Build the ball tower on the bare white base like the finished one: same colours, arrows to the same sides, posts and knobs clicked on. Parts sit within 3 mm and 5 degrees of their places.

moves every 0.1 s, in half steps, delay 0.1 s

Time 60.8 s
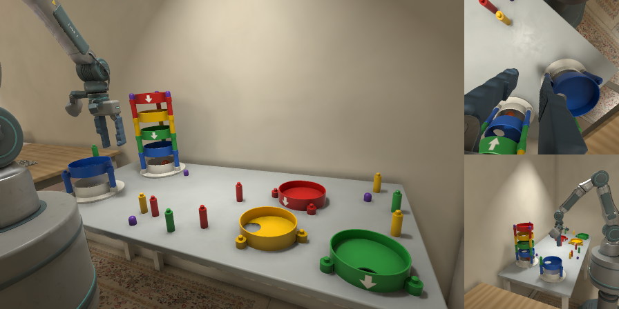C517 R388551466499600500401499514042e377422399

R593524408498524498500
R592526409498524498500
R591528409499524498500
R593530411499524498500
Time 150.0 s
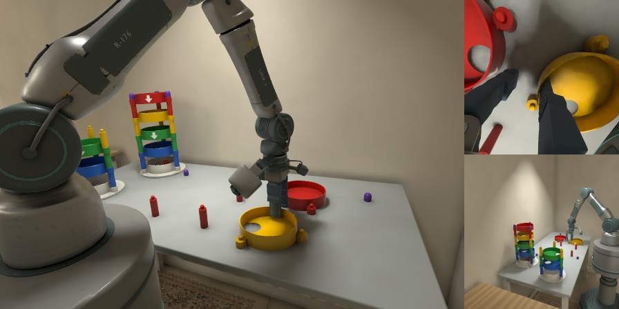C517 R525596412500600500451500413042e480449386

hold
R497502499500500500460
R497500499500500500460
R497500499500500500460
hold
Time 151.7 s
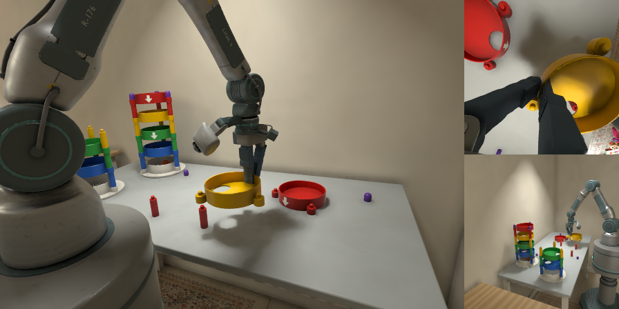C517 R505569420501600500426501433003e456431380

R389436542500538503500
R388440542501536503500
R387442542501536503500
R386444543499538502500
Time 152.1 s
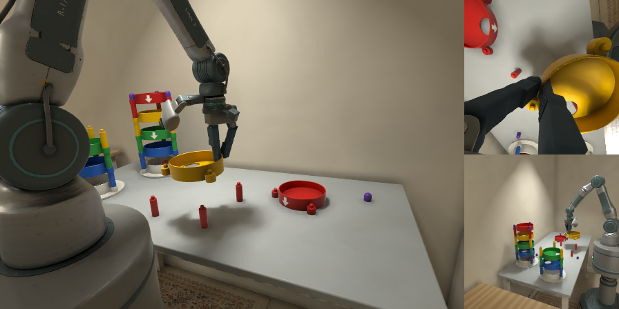C517 R484556428501600500411501455003e440424375

R383448543499538502500
R383450544501538503500
R382450544501536504500
R383452543501536504500
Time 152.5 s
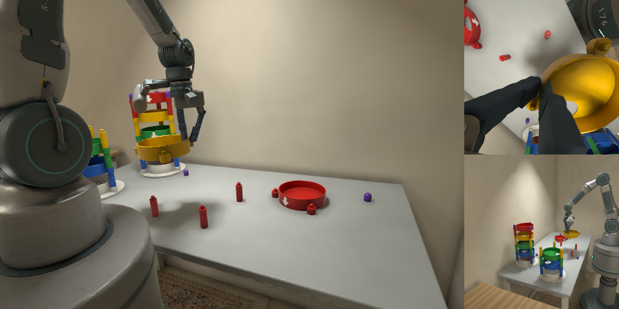C517 R461544436502600500402502481003e428420369

R381454544499538504500
R381456544500538502500
R380458546500538502500
R379462547500538504500
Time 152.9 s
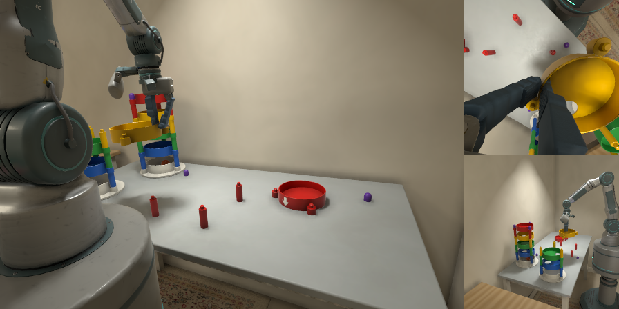C517 R437534445501600500400501508003e421419367

R377464545501538504500
R377466547500536502500
R376468546501536502500
R377474548501538504500
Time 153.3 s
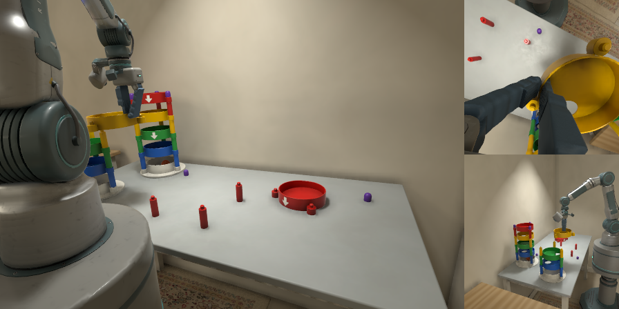C517 R413526454501600500406501534003e416420371

R376480547502538504500
R374486548501538502500
R374496547501536502500
R388514543501534502500
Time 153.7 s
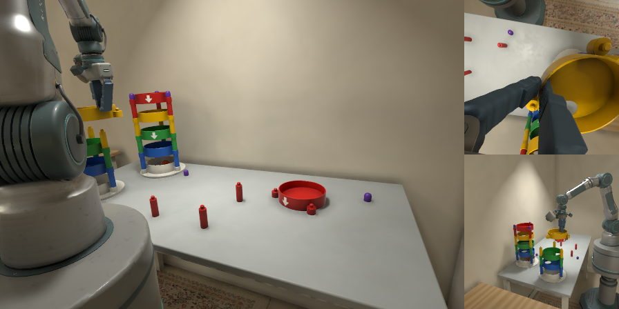C517 R388521463501600500419501558003e408423380

R408528533500530503500
R441538522501522504500
R469538512503514503500
R489526503
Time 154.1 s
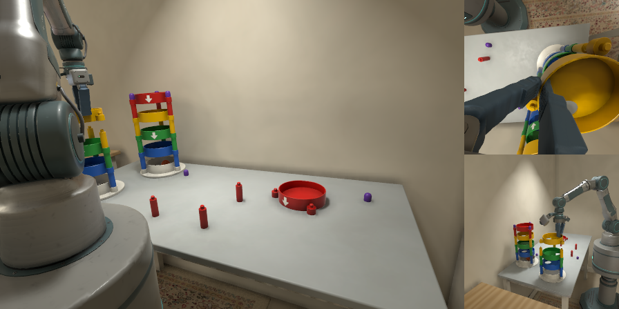C517 R370526470501600499433501574003e400429390

R496510502500502500500
R496502502
hold
hold
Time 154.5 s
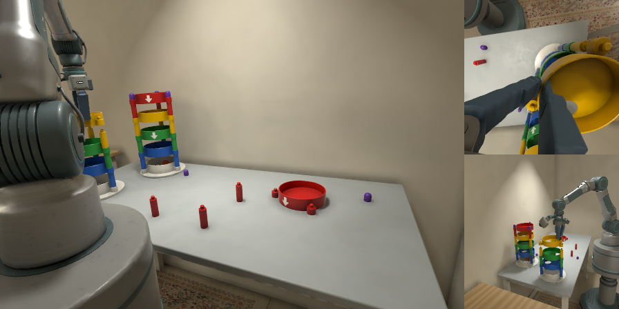C517 R369529471500600499435500576003e399430391

R498506499502498501500
R500510500503496500500
R500512500503496500500
R497512500502496501500
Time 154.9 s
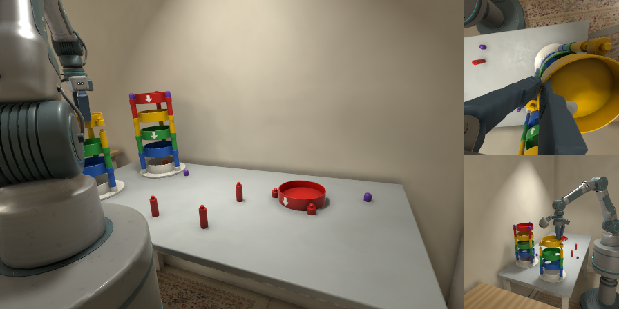C517 R369530471500600500434500575003e399430391

R497514500502498501500
R497514500
R497514500
R497512500
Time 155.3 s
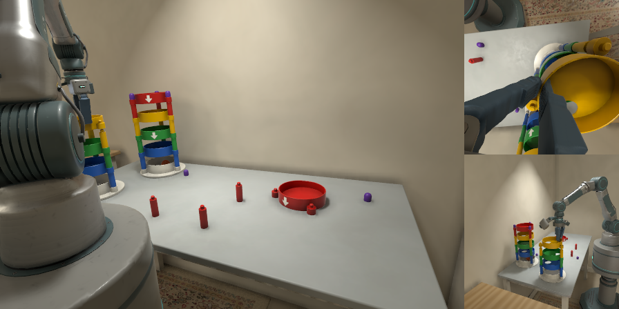C517 R369532471500600501433499574003e399430392

R497512500
R497514500
R497514500
R497514500
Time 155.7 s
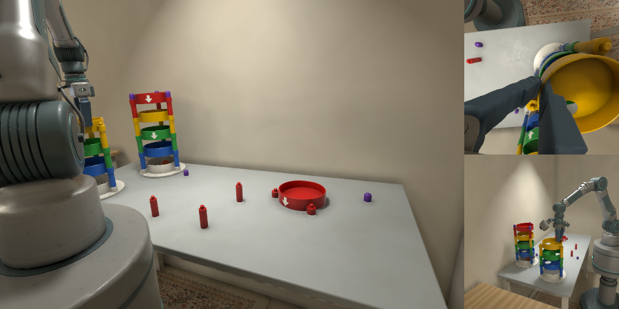C517 R369534471500600501433499574003e399430392

R497514500
R497518500
R497502500
hold
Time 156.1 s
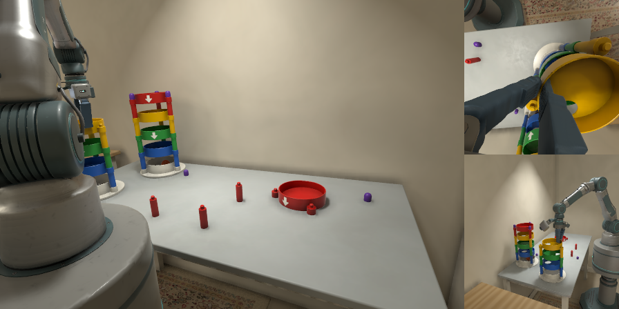C517 R369535471499600502433498574003e399430393

hold
hold
hold
hold
R498502499500500500536
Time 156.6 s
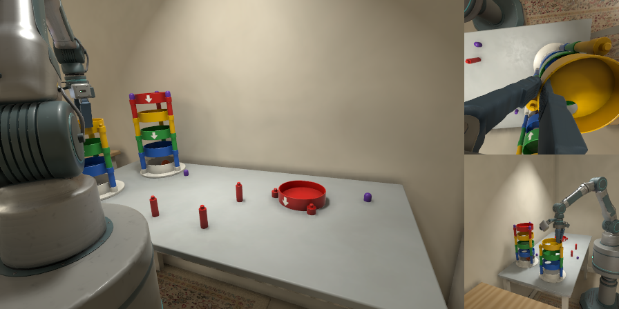C517 R369535471499600501433499574003e399430393

hold
hold
hold
R497498500
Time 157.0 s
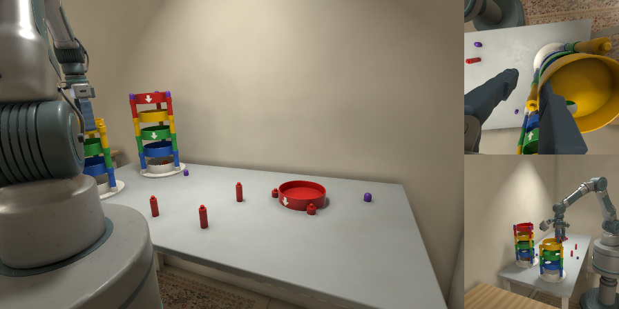C517 R369535471499600501433499574042e399430393

R496478502498500499500
R495456503
R494440500
R502442494
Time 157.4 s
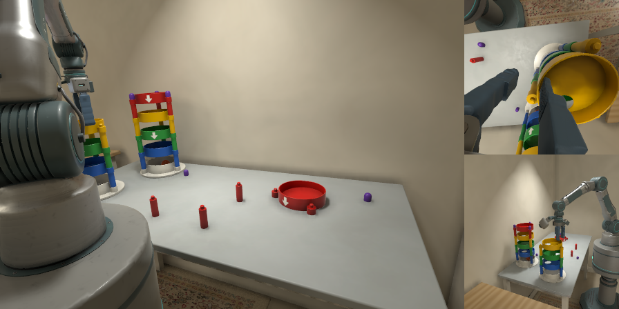C517 R369529471500600500433500574042e399430392

R526464480499498499500
R550496467499496499500
R574530451500496500500
R587552441500496500500
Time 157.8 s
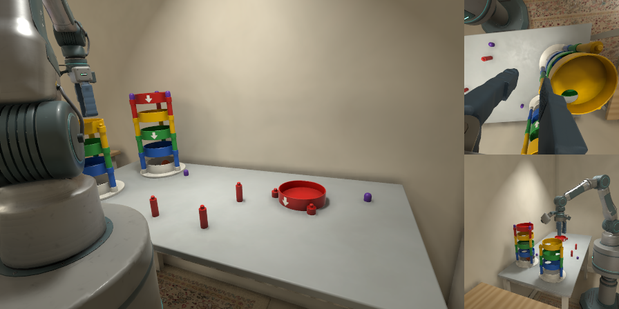C517 R376523467500600500432500573042e403426386

R592566436500494500500
R590572439
R588578440499496499500
R585580441500494497500
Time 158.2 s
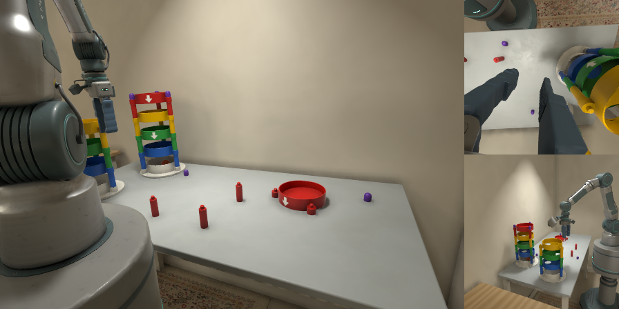C517 R396537454499600500429499571042e410422378

R584584443500494497500
R582586444500496497500
R580590448499496499500
R576592449499494499500
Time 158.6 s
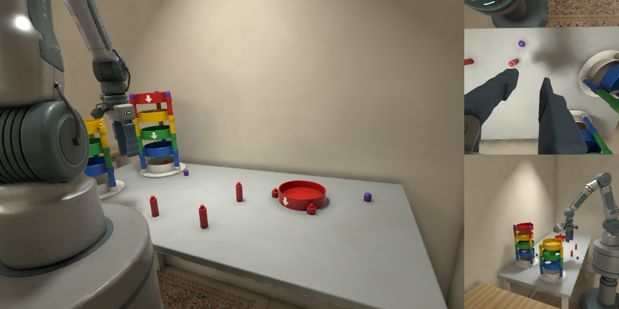C517 R414554442499600500427499568042e415422377

R567592454
R554586461500496497500
R532570476
R516550488500498497500
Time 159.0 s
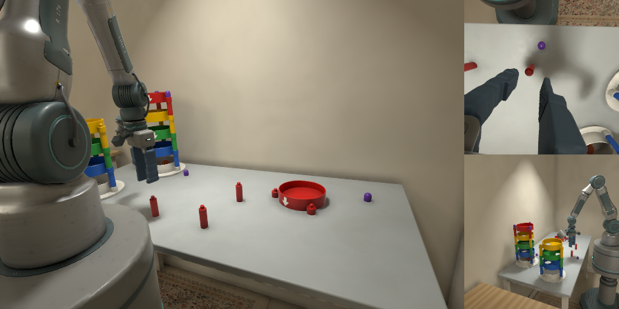C517 R427572433499600500424499565042e421425386

R505526496
hold
hold
hold
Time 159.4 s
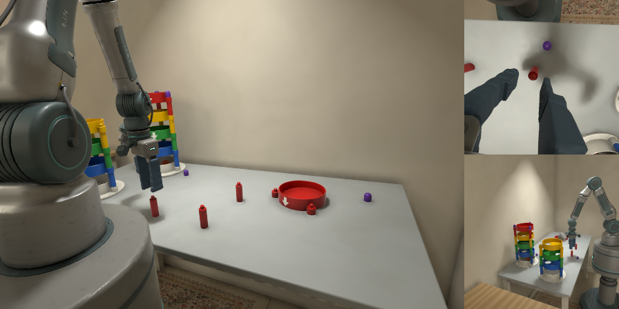C517 R429577432500600500424500565042e422428392

R499522498
R500544497
R502562496
R503564495
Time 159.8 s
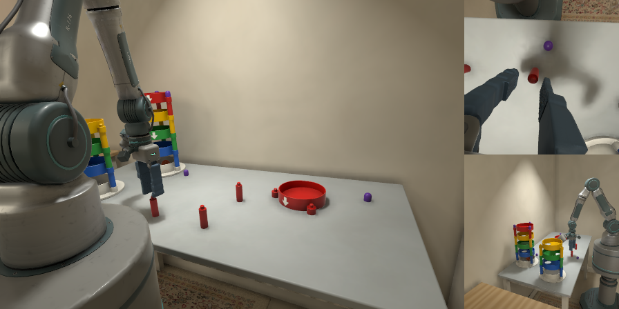C517 R429582432500600500424500565042e423430396

R503554495
R502538496502500499500
R499518498
hold
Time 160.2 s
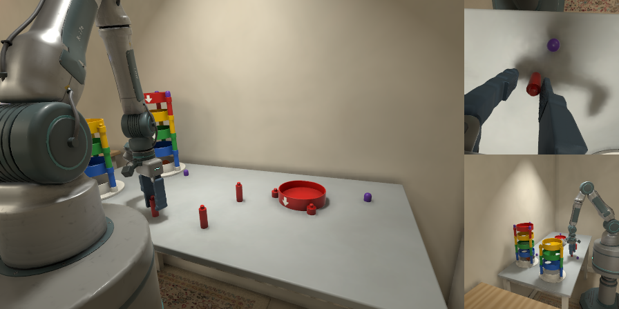C517 R430592431500600500424500565042e424437406

R496502498
hold
R497502500499500498460
R497502500500500500460
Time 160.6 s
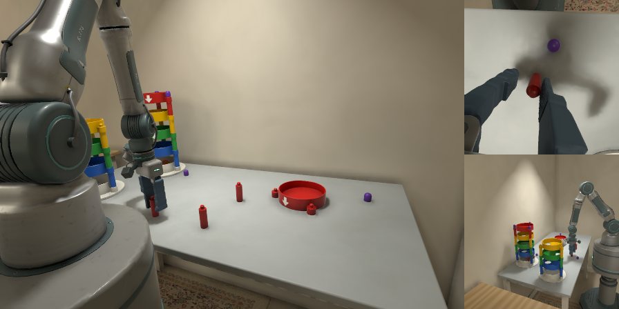C517 R430592431500600500424500565042e424437406

R497502500500500500460
R497502500500500500461
hold
hold
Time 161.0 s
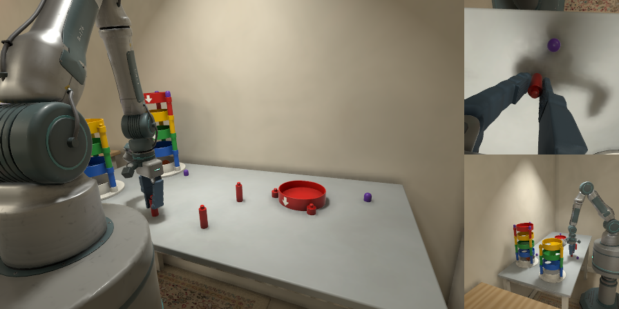C517 R430592431500600500424500565020e425437406

R496498498
R496482498
R492460499
R474430501499502498500
R453408501
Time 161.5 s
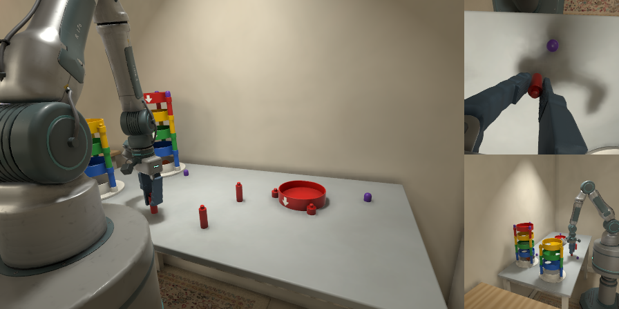C517 R430588431500600500424500565020e424434402

R432402504500502500500
R420406506
R413412510499504501500
R408416514
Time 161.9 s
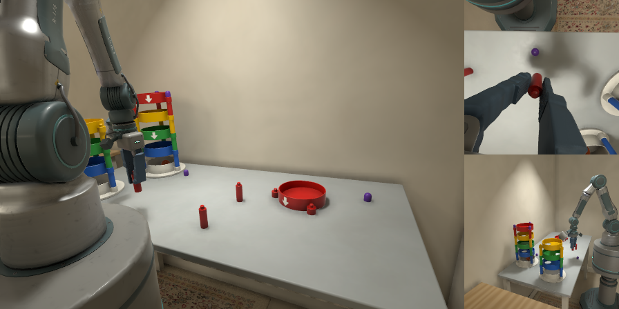C517 R418569432501600501425500566020e416424383

R404420519499502501500
R403424524499502501500
R401426528499504501500
R401428531
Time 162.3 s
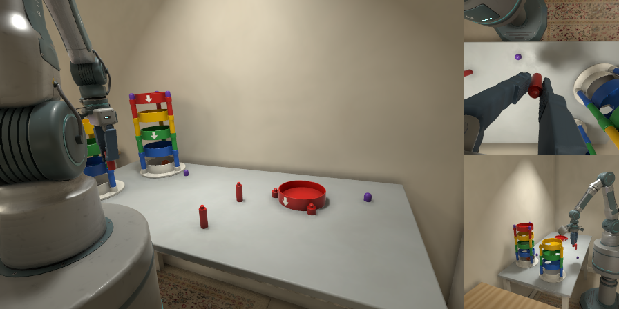C517 R399551436501600500426501568020e411420372

R400432536500502503500
R400434539500502503500
R400438545
R401440550500504500500
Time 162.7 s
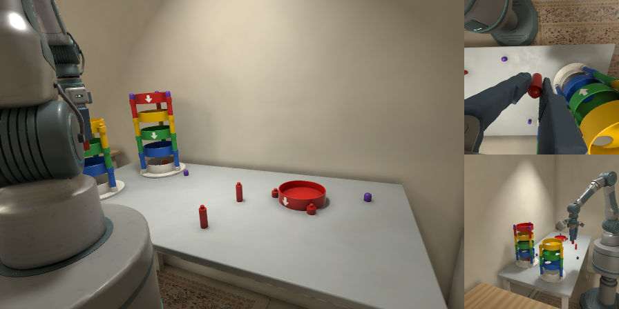C517 R379536443501600500428501569020e407421371

R404442556
R406444561
R406450567500502503500
R409458570500504503500
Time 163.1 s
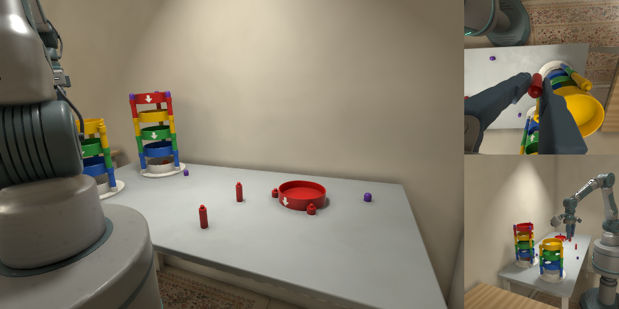C517 R360524454501600500429501570020e399424379

R416472569
R428484561501502501500
R451504544
R472516526
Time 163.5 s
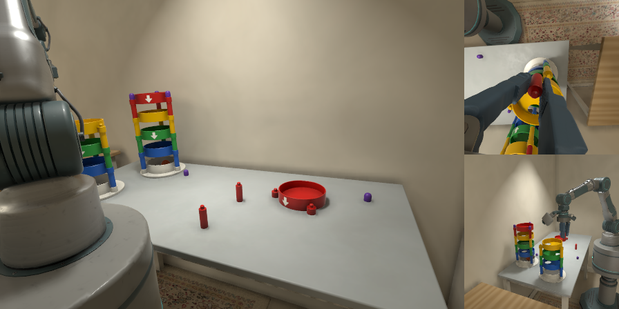C517 R343517468501600499430501572020e389432391

R487516510
hold
hold
hold
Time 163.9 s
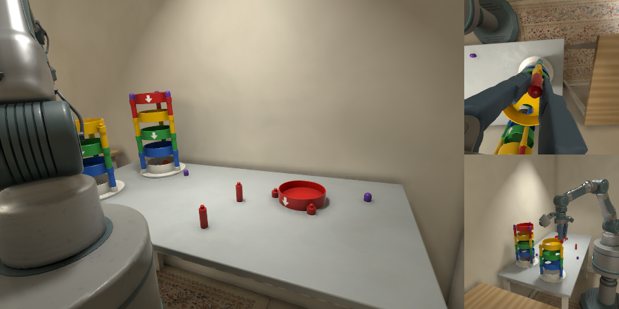C517 R340519471500600500431500572020e386435395

hold
R499508501501500499500
R499512501
R499514499503500500500
R499514499503500500500
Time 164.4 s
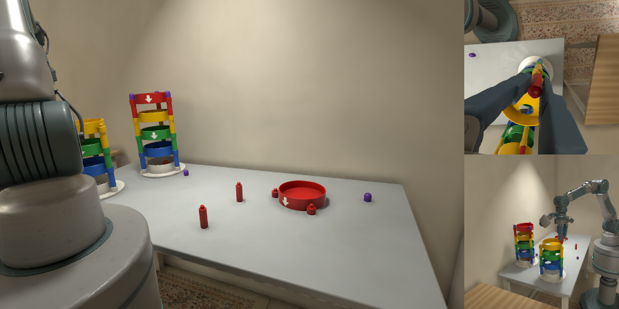C517 R340520471500600500431500572020e386435395

R499514499
R499514501
R497514500
R497514500
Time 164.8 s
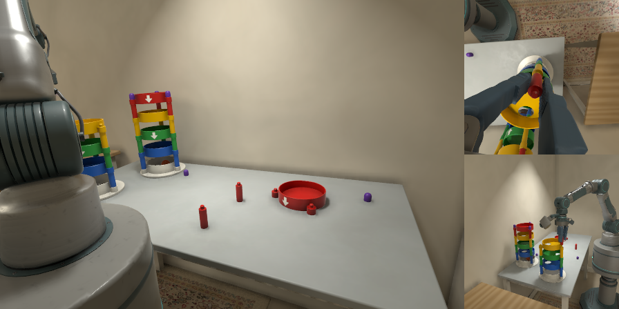C517 R340522471500600502431499572020e386435394

R497514500
R497514500
R499512499
R499512499
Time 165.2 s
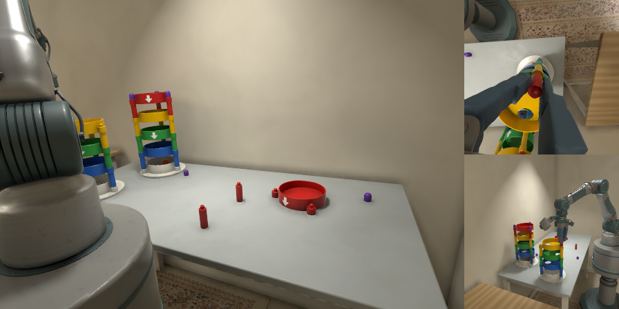C517 R340525471500600502431499572020e386435395

R499518499
R497520500
R497514500
R497518500
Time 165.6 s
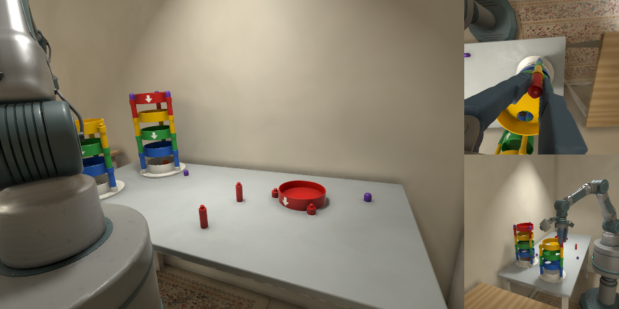C517 R340526471500600502431499572020e386435395

R497522500
R497528500
R499530501
R499536501
R496504502
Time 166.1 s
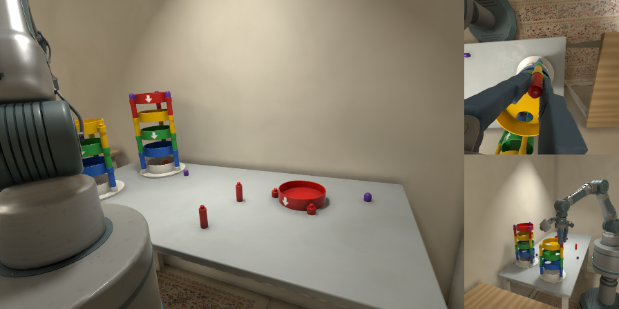C517 R340527471500600501431499572020e386436396

R497504500
hold
hold
hold
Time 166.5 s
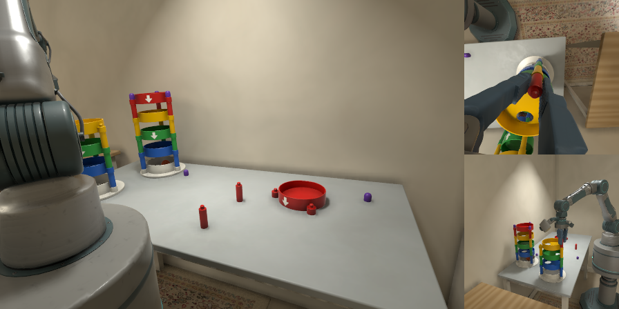C517 R340527471500600501431499572020e386436395

hold
R497502500
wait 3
R496502499500500500522
hold
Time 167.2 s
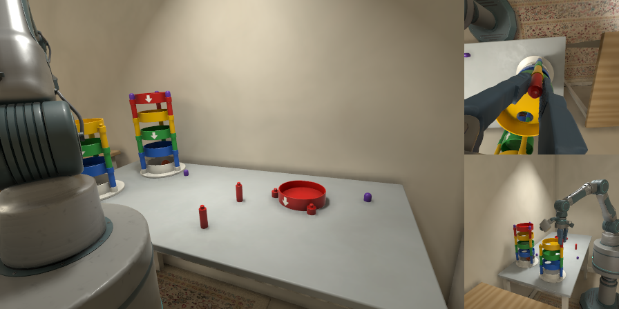C517 R340527471500600501431499572020e386436395

hold
hold
hold
R497488500
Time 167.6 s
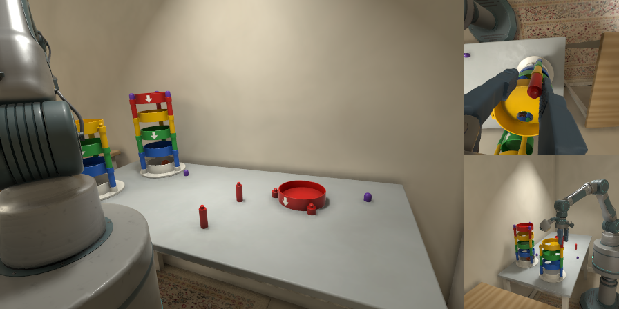C517 R340527471500600501431499572042e386436395

R499468501499500499500
R497444503
R497432503
R511440500500498500500
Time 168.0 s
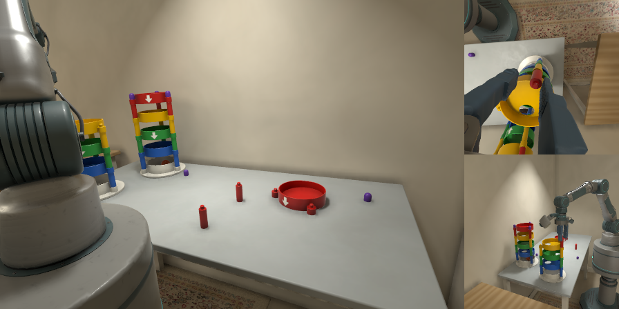C517 R340518471500600501431500572042e386435394

R535462495500496500500
R569490489500492500500
R600510483500488500500
R619524481500488500500
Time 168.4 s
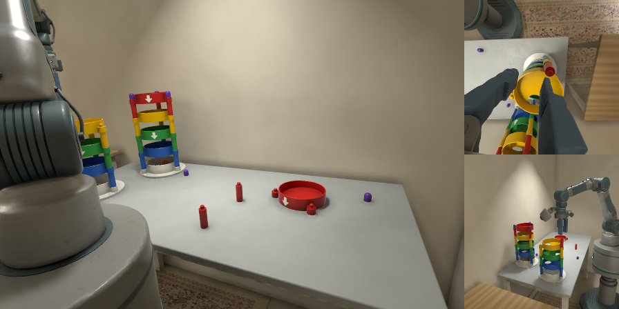C517 R350512470500600501428499569042e391431391

R622532481499488499500
R618540481499486499500
R619542481500486497500
R620544479500488497500
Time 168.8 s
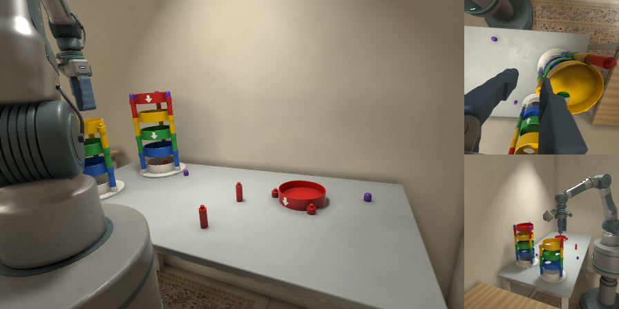C517 R376519466499600500421499561042e403425383

R619544480500488497500
R618546481499486498500
R618548482499486498500
R618550481501486497500
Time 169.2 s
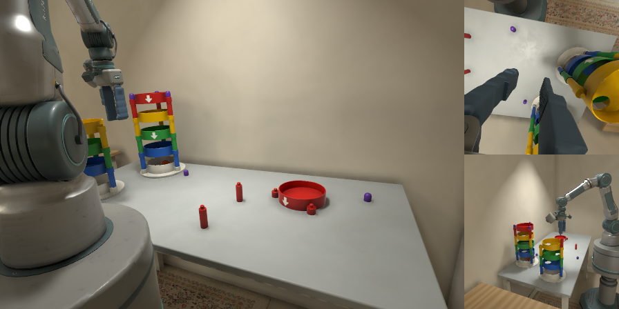C517 R401528462499600500416499554042e411423379

R619550482501488497500
R618550483501488497500
R619552483501488497500
R617554482501486497500
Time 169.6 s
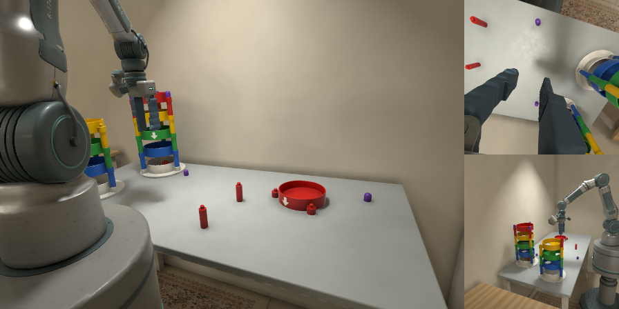C517 R426538458499600501411499545042e419422379

R617554483499486498500
R617556484499486498500
R615558483501488497500
R614560482500488496500
